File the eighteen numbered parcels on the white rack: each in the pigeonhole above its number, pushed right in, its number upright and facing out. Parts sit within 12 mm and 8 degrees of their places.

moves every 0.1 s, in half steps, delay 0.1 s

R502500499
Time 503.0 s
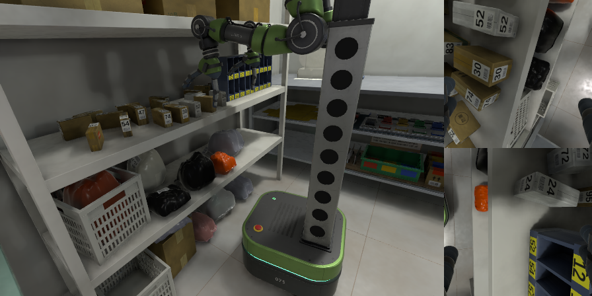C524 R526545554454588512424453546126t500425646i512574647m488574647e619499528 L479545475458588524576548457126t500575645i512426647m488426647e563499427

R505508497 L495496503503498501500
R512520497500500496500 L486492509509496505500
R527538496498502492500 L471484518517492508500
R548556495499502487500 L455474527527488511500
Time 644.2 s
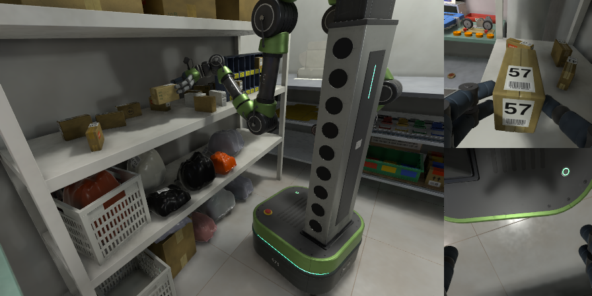C524 R643670527500600500439500579126t500425646i512574647m488574647e676558493 L451541500437533430426500567044t500531645i512470647m488470647e541578477

L628470591492518506500
L626474587494520505500
L625478582494522505500
L624482578494524505500
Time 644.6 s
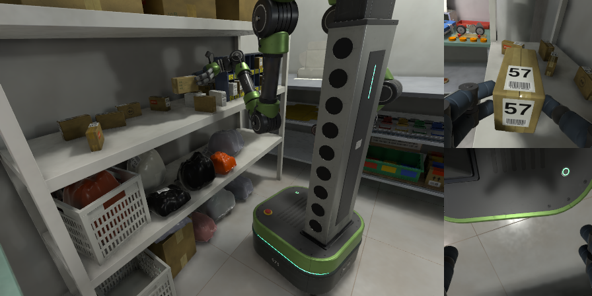C524 R643670527500600500439500579126t500425646i512574647m488574647e676558493 L469536514429529436433500574044t500531645i512470647m488470647e545578478

L627486575495528504500
L632490574495534504500
L639496573497538503500
L642500571498544501500
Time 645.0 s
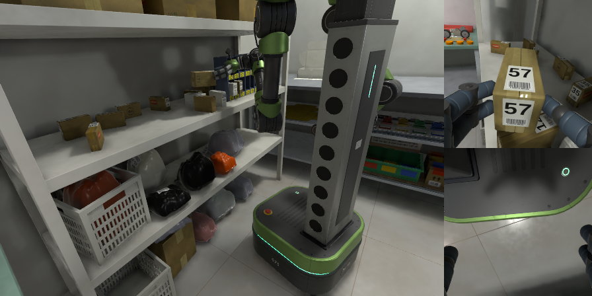C524 R643670527500600500439500579126t500425646i512574647m488574647e676558493 L490533527419525447446500584044t500531645i512470647m488470647e548578479

L644506567498550501500
L643510562500554500500
L637516556500556497500
L626522553500556494500
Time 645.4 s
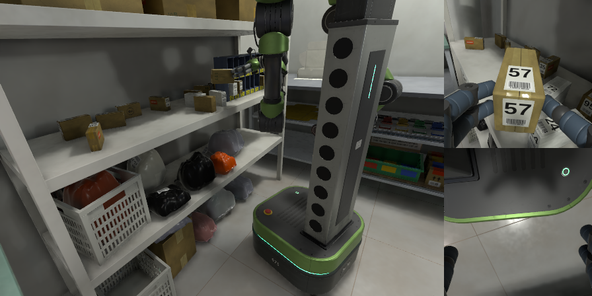C524 R643670527500600500439500579126t500425646i512574647m488574647e676558493 L517534540406524475475501597044t500531645i512470647m488470647e551578477

L615528549499556493500
L609534551499558493500
L605540555499560490500
L602546561500564487500
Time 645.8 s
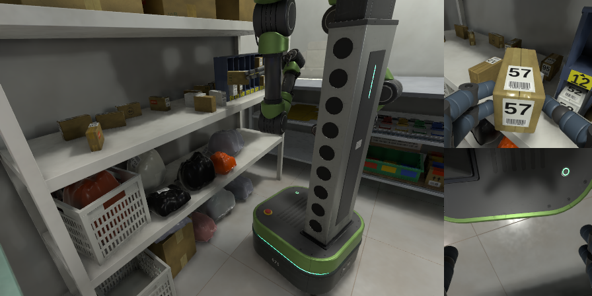C524 R643670527500600500439500579126t500425646i512574647m488574647e676558493 L536539550404528507508502600044t500531645i512470647m488470647e552578474

L595550569500564487500
L585552578499562490500
L571552584501558492500
L551548585499548496500
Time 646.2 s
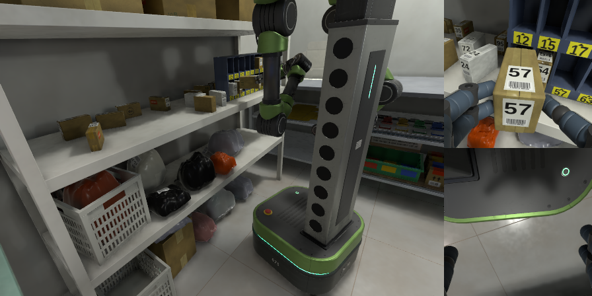C524 R643670527500600500439500579126t500425646i512574647m488574647e676558493 L552547562415534540542501591044t500531645i512470647m488470647e549579470

L533540579500538497500
L515528566500524500500
L503518550501516502500
L498510528
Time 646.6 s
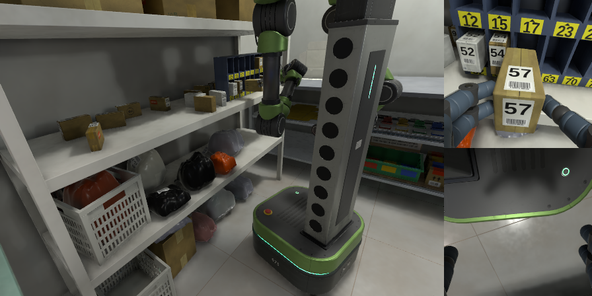C524 R643670527500600500439500579126t500425646i512574647m488574647e676558493 L558553574424535555559500581044t500531645i512470647m488470647e548579468

L498504513
hold
hold
hold
L491500508
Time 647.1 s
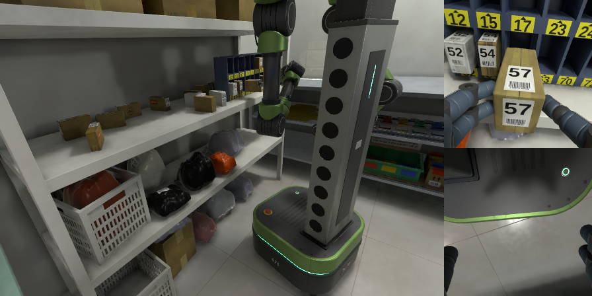C524 R643670527500600500439500579126t500425646i512574647m488574647e676558493 L558554578426534558562500579044t500531645i512470647m488470647e548579469

L479502515
L468502524
L462502527
L459502529502498499500
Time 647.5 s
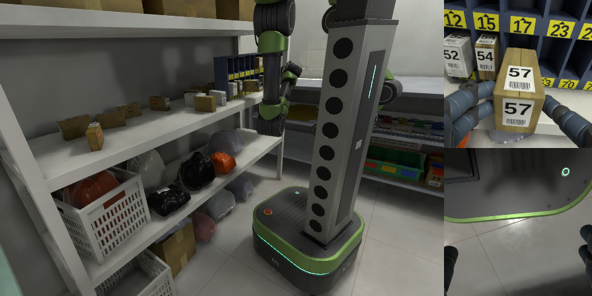C524 R643670527500600500439500579126t500425646i512574647m488574647e676558493 L554555581426534558562500579044t500531645i512470647m488470647e548579469

L459502529
L459502532
L459504532
L458508534
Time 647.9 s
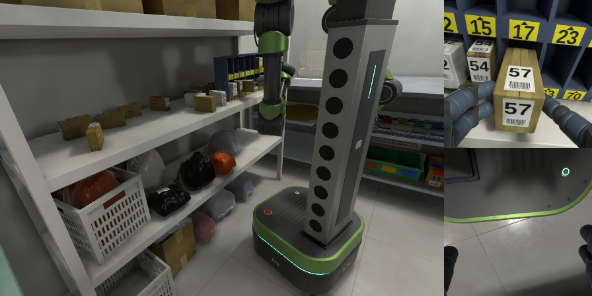C524 R643670527500600500439500579126t500425646i512574647m488574647e676558493 L547555586426534557561500579044t500531645i512470647m488470647e549578470

L456510532
L461508528
L467508523
L480504514
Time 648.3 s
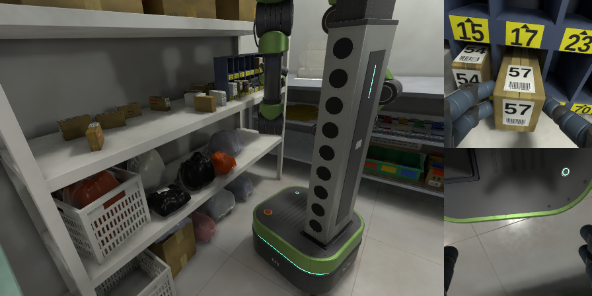C524 R643670527500600500439500579126t500425646i512574647m488574647e676558493 L541557591426534557561500579044t500531645i512470647m488470647e550578472

hold
hold
hold
L494506502
L493506504
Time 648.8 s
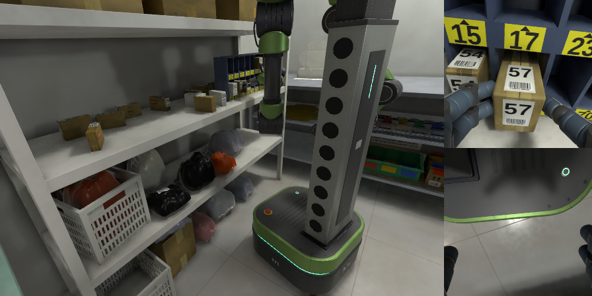C524 R643670527500600500439500579126t500425646i512574647m488574647e676558493 L539557592426534557561500579044t500531645i512470646m488470647e550578473

hold
hold
L497506503
hold
hold
L497500500500500500500
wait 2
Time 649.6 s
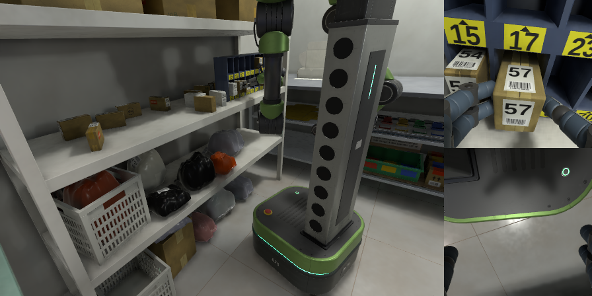C524 R643670527500600500439500579126t500425646i512574647m488574647e676558493 L539557593425534558561500579044t500531645i512470646m488470647e550578473

hold
hold
L499500498
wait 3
Lt500491498i500508498m500508498
Lt500496499i500503499m500503499
Lt500501500i500499500m500499500
Lt500502500i500498500m500498500
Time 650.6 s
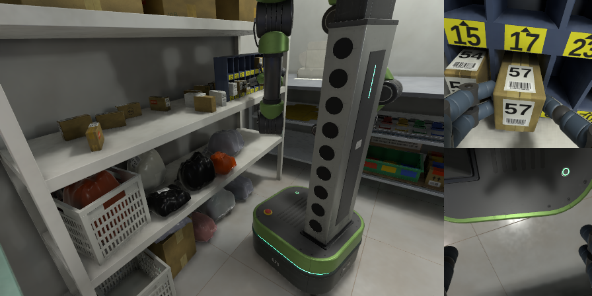C524 R643670527500600500439500579126t500425646i512574647m488574647e676558493 L538557593425534557561500579044t500531645i512470646m488470647e550578473

Lt500503500i500497500m500497500
Lt500503500i500497500m500497500
Li500497500m500497500
Lt500501500
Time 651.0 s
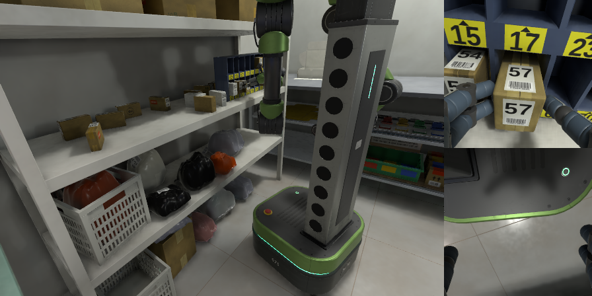C524 R643670527500600500439500579126t500425646i512574647m488574647e676558493 L538557593425534558561500579050t500534645i512467646m488467647e550578473

L502500499
L514502488
L529506478
L539506469
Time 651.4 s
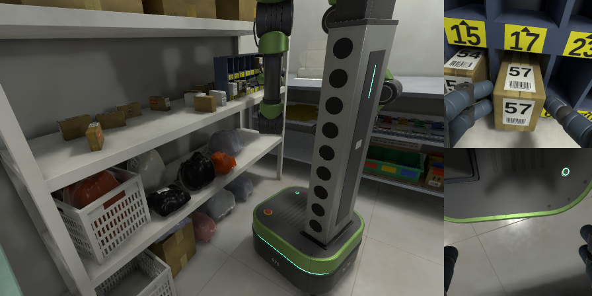C524 R643670527500600500439500579126t500425646i512574647m488574647e676558493 L539557593425534558561500579053t500535645i512466646m488465647e550578473

L542504469t500501500
L539502488500502500500
L535504510500504500500
L527508529
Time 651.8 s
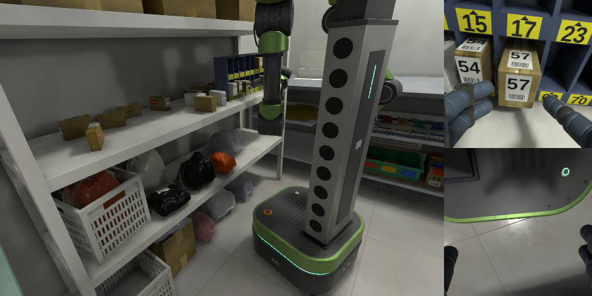C524 R643670527500600500439500579126t500425646i512574647m488574647e676558493 L546558588426534558561500579053t500536645i512465646m488465647e549578470

L520508536500504500500
L503506531
L486504527
L475502524
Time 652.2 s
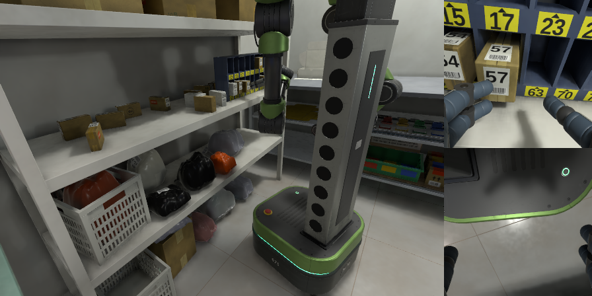C524 R643670527500600500439500579126t500425646i512574647m488574647e676558493 L549559593427534559563500578054t500536645i512465646m488465647e551578475

L473502521
L480502514
hold
hold
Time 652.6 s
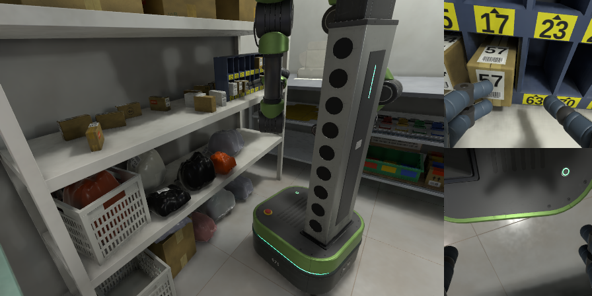C524 R643670527500600500439500579126t500425646i512574647m488574647e676558493 L546559597427534559563500578054t500536645i512465646m488465647e551578477

L497498500
Li500499501
hold
L502498496t500498500i500501500m500502500
L512498487t500494500i500504500m500505500
L520498475500498500500t500499500i500500501m500501500
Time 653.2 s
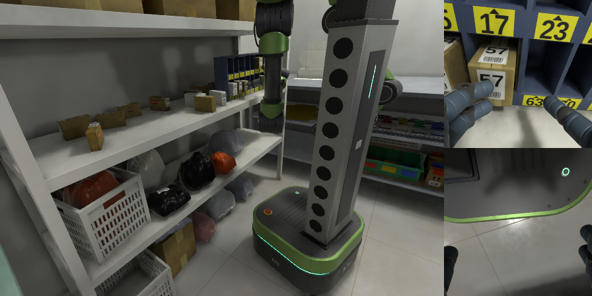C524 R643670527500600500439500579126t500425646i512574647m488574647e676558493 L545559597427534559563500578053t500536645i512466646m488465647e551578477

L519494460500492500500i500499500
L504486444501484502500i500498500
L485476424503474503500
L461468405504464505500
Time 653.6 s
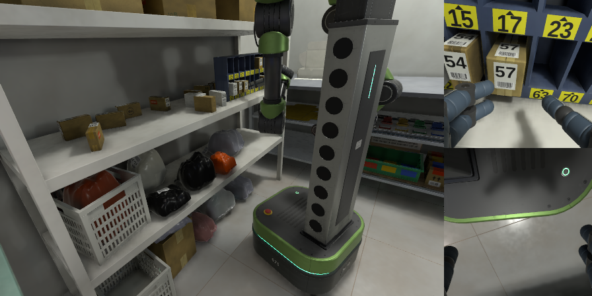C524 R643670527500600500439500579126t500425646i512574647m488574647e676558493 L548558590424533556559500581051t500534645i512466647m488467647e551578474

L436462391505456503500
L417458387507452505500
L404460390507450505500
L400464401505452506500
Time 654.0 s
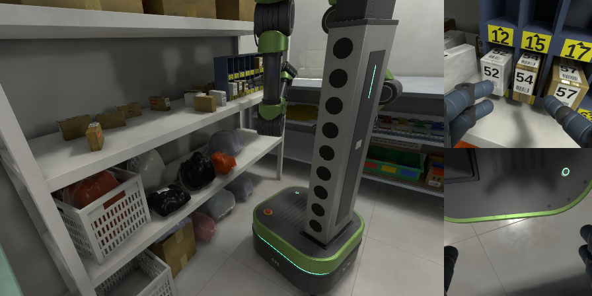C524 R643670527500600500439500579126t500425646i512574647m488574647e676558493 L539553574413530540541499591051t500535645i512466647m488467647e548579469

L402472416505456506500
L402476428502458506500
L397484435502458506500
L389488437501458504500
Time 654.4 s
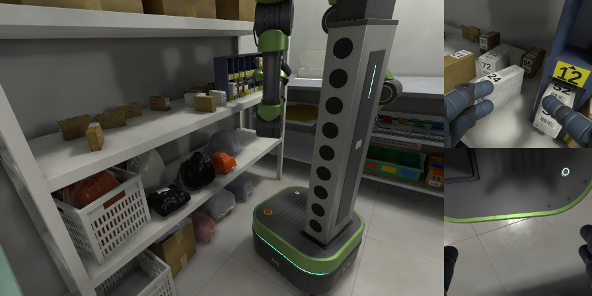C524 R643670527500600500439500579126t500425646i512574647m488574647e676558493 L520547557405526514514496599051t500535645i512466647m488466647e546578463

L379494438500456503500
L369494436501456502500
L360496435502458499500
L356496433500460497500
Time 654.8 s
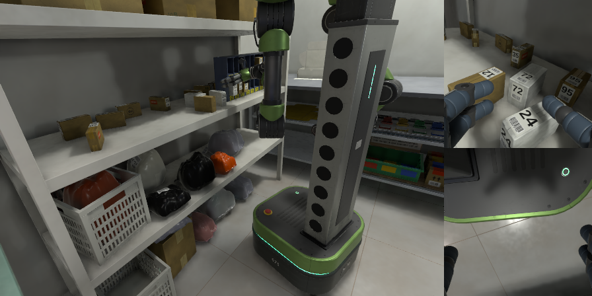C524 R643670527500600500439500579126t500425646i512574647m488574647e676558493 L500546546404525490489496599051t500535645i512466647m488466647e548578462

L354496430500462494500
L354494427502466493500
L353494426503468492500
L354494425505472490500
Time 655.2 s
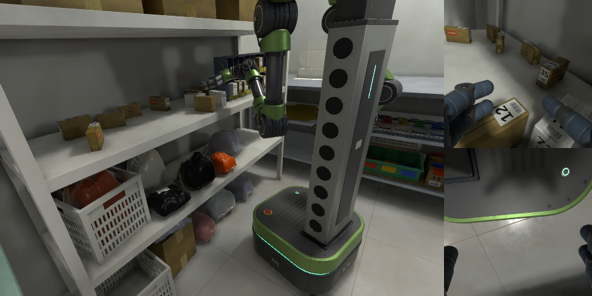C524 R643670527500600500439500579126t500425646i512574647m488574647e676558493 L476545534409529469467496594051t500535645i512466647m488466647e549578465

L354494425505472490500
L356494423507476489500
L354494422508476491500
L355494419508478491500
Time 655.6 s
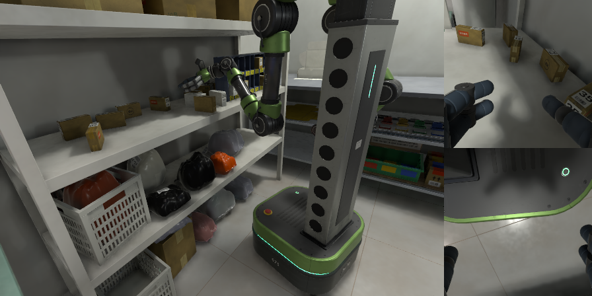C524 R643670527500600500439500579126t500425646i512574647m488574647e676558493 L454544522416534457454496588051t500535645i512466647m488466647e546578473

L355496419507480489500
L356496418507482489500
L356494418508484488500
L356494415509484489500
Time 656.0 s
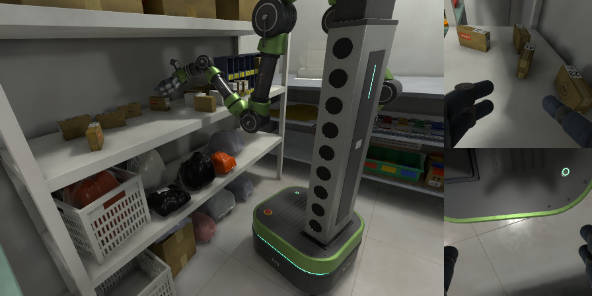C524 R643670527500600500439500579126t500425646i512574647m488574647e676558493 L431544509425541449442496582051t500535645i512466647m488466647e534577481

L356494415509486489500
L358496414508486488500
L359496412510486487500
L359498412510488487500
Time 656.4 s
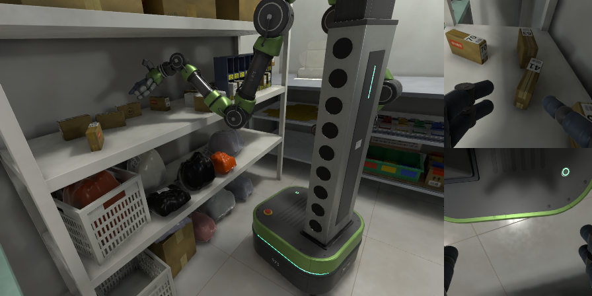C524 R643670527500600500439500579126t500425646i512574647m488574647e676558493 L404544492434550444434497575051t500535645i512466647m488466647e516572484

L361502411511488488500
L362506410511490488500
L365512410512490487500
L376516416511492485500
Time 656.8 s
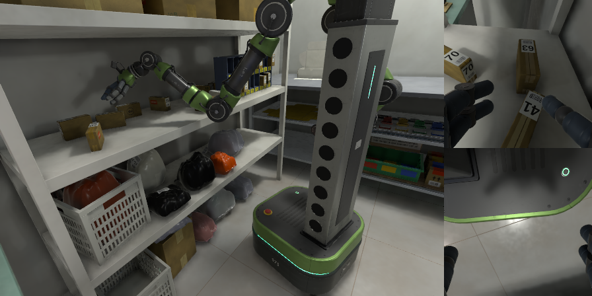C524 R643670527500600500439500579126t500425646i512574647m488574647e676558493 L381545477443558442428498569051t500535645i512466647m488466647e497562482

L395522426510492487500
L418524441509494489500
L444522459508496494500
L465514475
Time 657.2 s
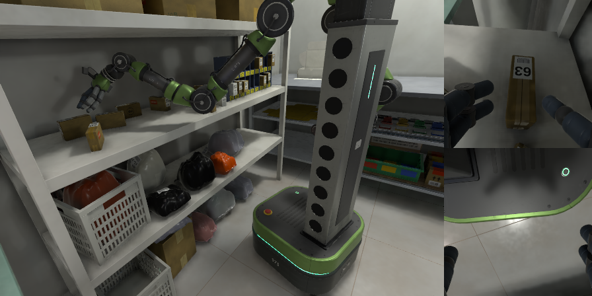C524 R643670527500600500439500579126t500425646i512574647m488574647e676558493 L363550465451565443424500565051t500535645i512466647m488466647e483551477

L484506487
hold
hold
L503498500500500500500
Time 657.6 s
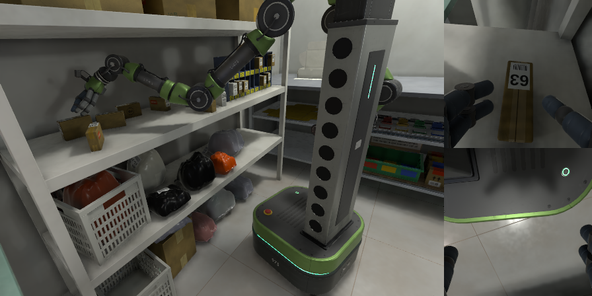C524 R643670527500600500439500579126t500425646i512574647m488574647e676558493 L360551463451566443424500565051t500535645i512466647m488466647e479548476

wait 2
L500508500
L497520497
L495534494
L495542491
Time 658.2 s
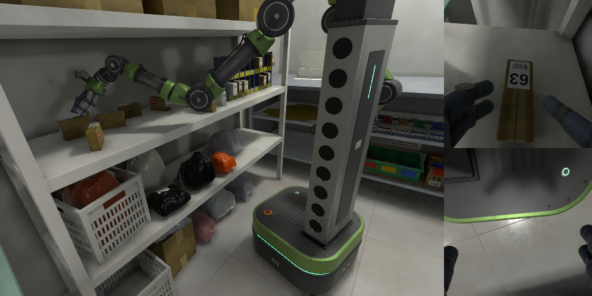C524 R643670527500600500439500579126t500425646i512574647m488574647e676558493 L360553463452567443424500565051t500535645i512466647m488466647e480548476

L495542491
L496534493
L498520494
L500508497
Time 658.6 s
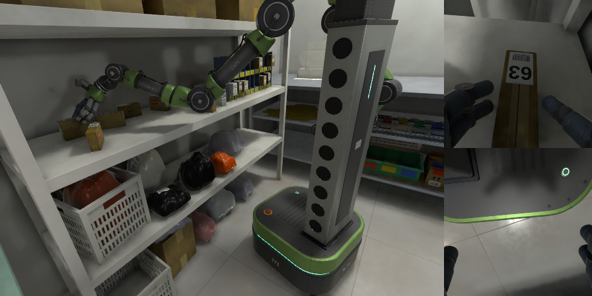C524 R643670527500600500439500579126t500425646i512574647m488574647e676558493 L359560461452567443424500565051t500535645i512466647m488466647e481549475

hold
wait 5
L504496499
hold
hold
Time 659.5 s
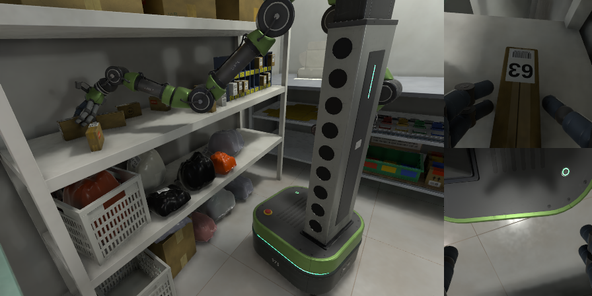C524 R643670527500600500439500579126t500425646i512574647m488574647e676558493 L358561461452567443424500565051t500535645i512466647m488466647e481550475

L503496500
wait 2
Lt500496501i500505500m500505500
hold
Lt500496500i500505500m500505500
Lt500495500i500505500m500505500
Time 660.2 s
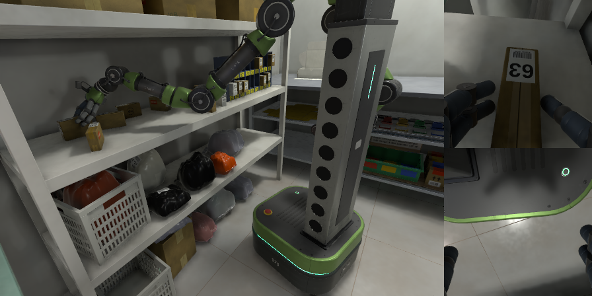C524 R643670527500600500439500579126t500425646i512574647m488574647e676558493 L358561461452567443424500565048t500533645i512468647m488468647e481550475

Lt500495500i500505500m500505500
Lt500495500i500505500m500505500
Lt500499500i500505500m500505500
Lt500498500i500501500m500501500
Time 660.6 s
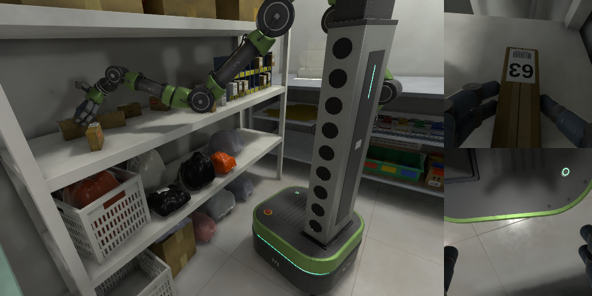C524 R643670527500600500439500579126t500425646i512574647m488574647e676558493 L358561461452567443424500565037t500528646i512474647m488474647e481550475

Lt500494498i500504499m500504499
Lt500489497i500506498m500506498
Lt500488497i500507498m500508498
Lt500489497i500508498m500509498
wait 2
L503482497
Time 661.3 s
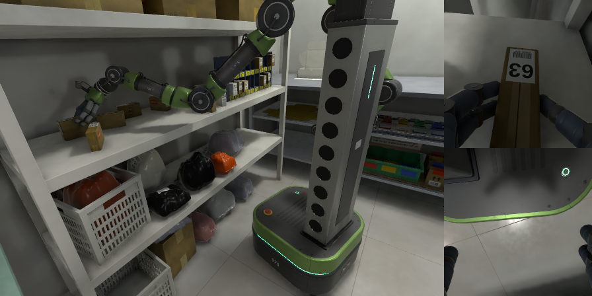C524 R643670527500600500439500579126t500425646i512574647m488574647e676558493 L358561461452567443424500565035t500526645i512475647m488475647e481550475

L506466498
L517448489497496503500
L531440481494494502500
L554438480493490501500
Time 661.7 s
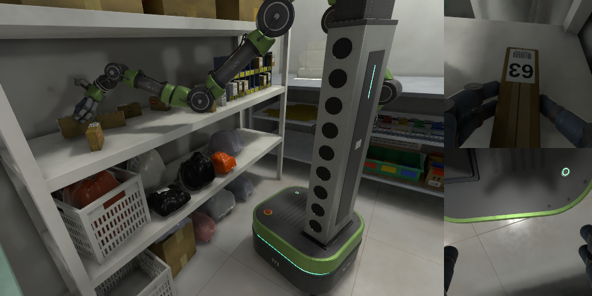C524 R643670527500600500439500579126t500425646i512574647m488574647e676558493 L359557460452566443424500565035t500526645i512475647m488475647e480549475

L575438486493488501500
L598440503496484501500
L614442523498482501500
L622454541501480502500
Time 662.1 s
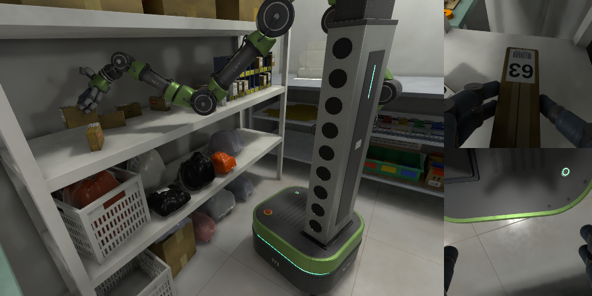C524 R643670527500600500439500579126t500425646i512574647m488574647e676558493 L370547458455564438420502560035t500526645i512475647m488475647e484553475

L624468547503478500500
L622486548504476499500
L625502545504474499500
L633518545504470499500
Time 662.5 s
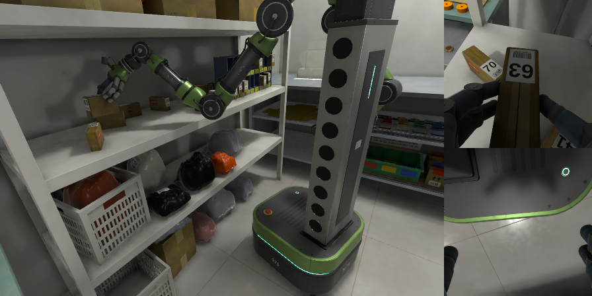C524 R643670527500600500439500579126t500425646i512574647m488574647e676558493 L390541465462564434414500550035t500526645i512475647m488475647e492559480

L641532542503468497500
L647540543503466497500
L648546542502466499500
L637546538502468499500
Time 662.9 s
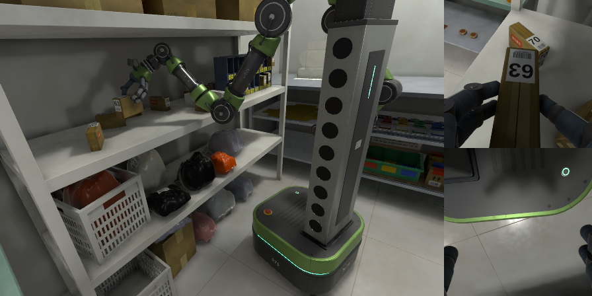C524 R643670527500600500439500579126t500425646i512574647m488574647e676558493 L413545472474566430406500535035t500526645i512475647m488475647e504566484

L619548532502472499500
L589546524500478500500
L561548516500482500500
L533544508
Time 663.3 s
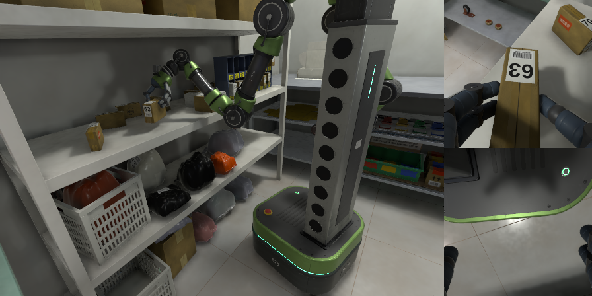C524 R643670527500600500439500579126t500425646i512574647m488574647e676558493 L434553477485567427402500520035t500526645i512475647m488475647e517572485

L517538504
L507524502
L503512500
hold
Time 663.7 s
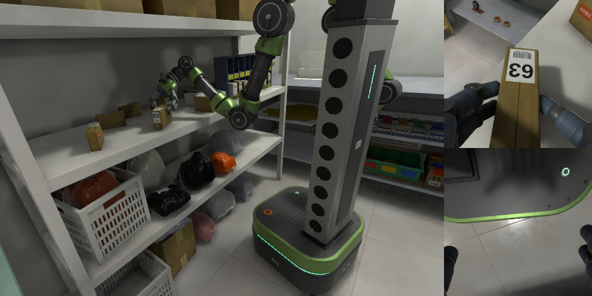C524 R643670527500600500439500579126t500425646i512574647m488574647e676558493 L438560478489567426401500515035t500526645i512475647m488475647e522574484

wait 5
L500500500
hold
hold
hold
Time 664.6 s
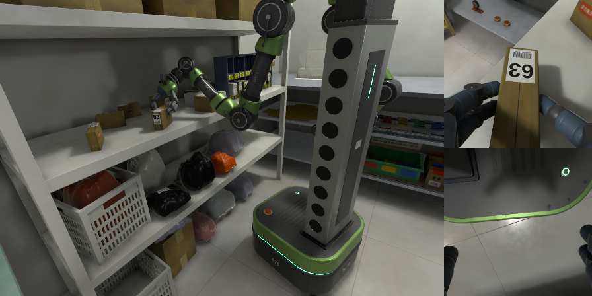C524 R643670527500600500439500579126t500425646i512574647m488574647e676558493 L438561478489567426401500515035t500526645i512475647m488475647e523574483

Lt500493498i500506498m500507498
Lt500498499i500502499m500502499
Lt500501500i500499500m500499500
Lt500502500i500498500m500498500
Lt500503500i500497500m500497500
Lt500504500i500495500m500495500
Lt500507500i500493500m500493500
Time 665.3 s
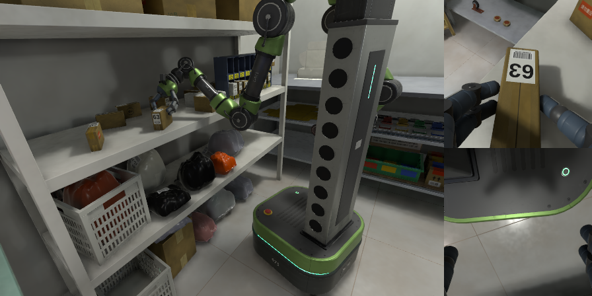C524 R643670527500600500439500579126t500425646i512574647m488574647e676558493 L438561478489567426401500515040t500530645i512472647m488472647e523574483

Lt500505500
Li500497500
hold
L503496500
L503484503
